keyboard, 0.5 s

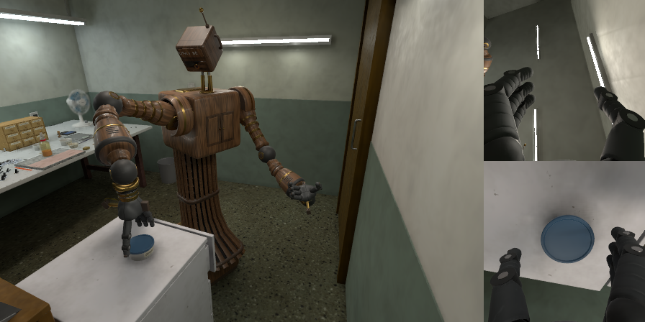R -355 559 722, 0 100 0, 7 0 100, 126, tips 0 -75 145, 23 74 147, 0 74 147, -23 74 147. L 255 531 997, -26 -66 -70, 96 -26 -12, 89, tips 0 54 145, 23 -53 147, 0 -53 147, -23 -53 147. Camera 634, -1 38 93, 100 2 0

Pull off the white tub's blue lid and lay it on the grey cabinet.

L> a8 r5 s20 i1 e1 j4
